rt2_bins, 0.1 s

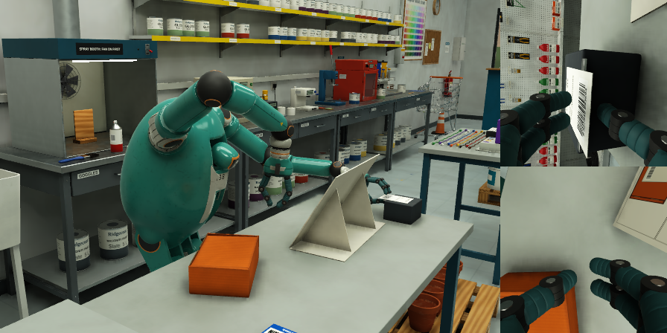R 381 -194 968, -8 -1 -100, 99 14 -8, 12, tips 0 -15 145, 12 14 147, -12 14 146. L 713 305 877, 84 -46 -28, -27 10 -96, 24, tips 0 21 146, 12 -19 146, -12 -20 146. Base. Camera 710 -1685 1438, -26 94 -23, 96 27 1

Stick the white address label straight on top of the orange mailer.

0 128 128 128 128 128 128 231 128 128 128 128 128 128 128 128 128 128 128 128 128 128 128 218 128 124 129 128 131 129 128 131 129 128 128 128
